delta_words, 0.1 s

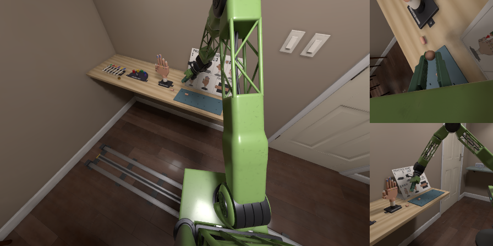R -15 632 858, -59 79 15, 65 36 67, 19. Base. Camera 725, 0 82 58, 100 0 0

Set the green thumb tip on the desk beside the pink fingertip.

R left 17 down 13 away 7 tipaway 5 ccw 8 tipright 3 close 19 B500500500
